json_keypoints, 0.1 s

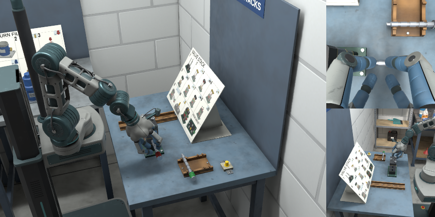R 325 -258 97, 42 2 -91, -68 -66 -33, 31, tips 0 -24 158, 25 0 158, 0 26 158, -23 0 158. Base. Camera 3 -1466 1080, 25 80 -54, 94 -33 -5
{"arm": {"points": [274.0, -260.1, 205.3, 342.1, -241.1, 105.0, 307.2, -275.0, 88.1], "thumb": [0.0, -24.0, 157.7], "index": [24.5, 0.0, 157.8], "middle": [0.0, 26.4, 158.0], "ring": [-23.4, 0.0, 157.6]}, "base": [0.0, 0.0, 0.000]}

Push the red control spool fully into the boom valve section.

{"arm": {"points": [273.9, -299.8, 208.6, 336.0, -274.8, 106.9, 308.4, -301.3, 91.9], "thumb": [0.0, -18.0, 157.7], "index": [18.5, 0.0, 157.8], "middle": [0.0, 20.4, 158.0], "ring": [-18.4, 0.0, 157.6]}, "base": [0.1, 0.0, 0.000]}
